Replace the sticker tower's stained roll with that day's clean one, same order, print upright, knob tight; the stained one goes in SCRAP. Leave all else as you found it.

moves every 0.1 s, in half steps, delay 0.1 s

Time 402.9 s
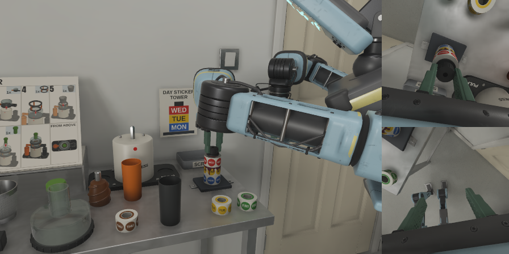C515 R573568474500600500540500592076e621516535 L520582465500600500414500449031e516528388

L500500500501390502500
L500500500501388502500
L500500500501390502500e501494497
L500500500501390502500
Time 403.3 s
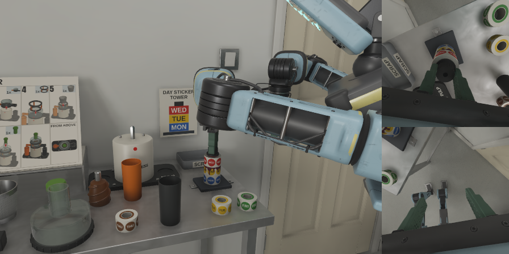C515 R573568474500600500540500592076e621516535 L520582465500600500480500402031e516527388

L500500500501390502500e500490500
L500500500503388501500
L500500500503388501500e502488499
L500498500501390502500
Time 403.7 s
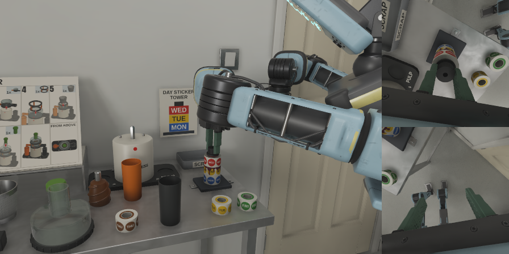C515 R573568474500600500540500592076e621516535 L520582465500600500559500419031e516525388

L500498500501390502500
L500498500501390502500e502490499
L500498500501390502500
L500498500502390503500e502484496
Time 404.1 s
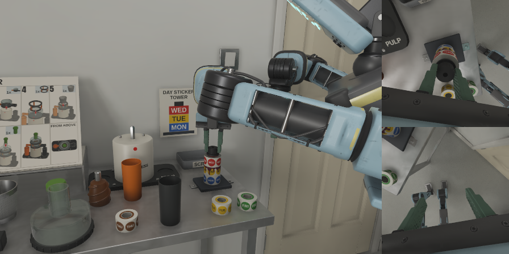C515 R573568474500600500540500592076e621515535 L520582465501600499599499489031e517523389

L500498500502388503500
L500498500501390502500e504482499
L500498500501390502500
L500498500501390502500
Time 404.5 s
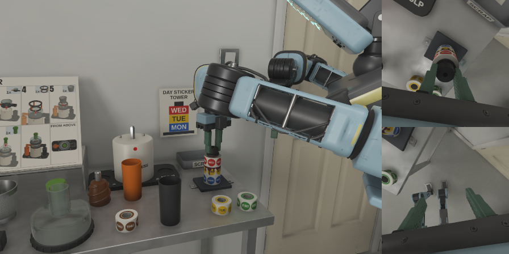C515 R573568474500600500540500592076e621515535 L520582465500600500575500566031e517520388

L500496500501390502500e504484499
L500496500501390502500
L500496500501390502500e507482503
L500494500501388502500
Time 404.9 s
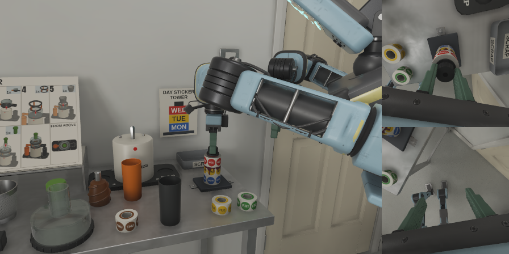C515 R573568474500600500540500592076e621515535 L520582465500600500502500600031e518518389

L500494500501388502500e508478502
L500494500501390502500
L502498499500392500500e509480503
L500500500502398499500
